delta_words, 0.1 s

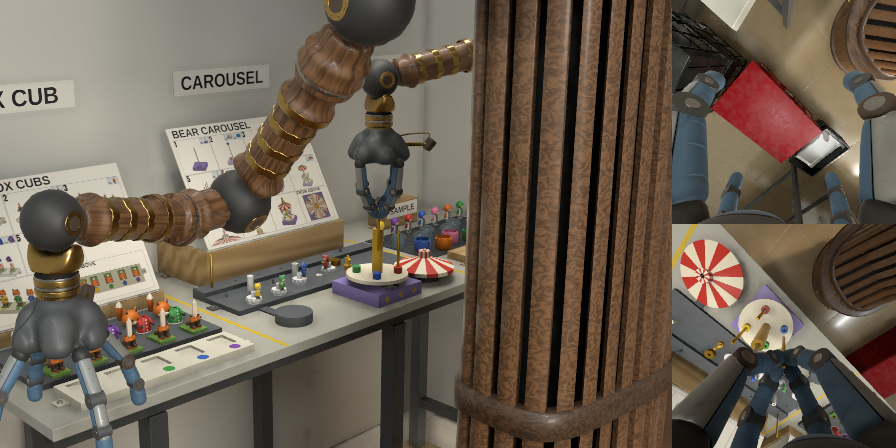R 93 478 1949, 1 100 0, -71 1 -71, 0, tips 0 -11 179, 11 0 179, 0 9 179, -9 0 179. L -372 587 1178, 0 100 0, 76 0 65, 195, tips 0 110 179, 110 0 179, 0 -110 179, -110 0 179. Base. Camera 1487, 0 25 97, 100 0 0

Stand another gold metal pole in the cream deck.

R left 1 down 19 tipaway 0 close 1t500512493i482499489m500483490r518499489 L right 0 B500500500
